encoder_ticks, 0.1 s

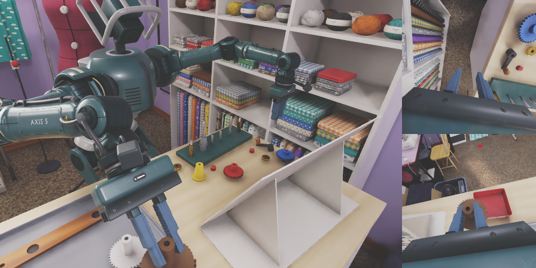R joints 122 65 -108 75 78 -65 -149, 604 -527 201, 67 -24 -71, -34 -94 -1, 21. L joints 110 29 -109 59 110 -91 10, 590 232 88, 0 -1 -100, -31 -95 1, 35. Torso joints 279. Base. Camera 740 -705 520, -39 77 -51, 88 48 4
3440,2793,824,2904,2932,1306,353,21,3297,2372,810,2723,3301,1013,2166,35,279,0,0,2048

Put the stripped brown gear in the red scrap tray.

3384,2783,818,2822,2921,1363,349,1,3297,2373,810,2723,3301,1013,2166,35,279,0,0,2048
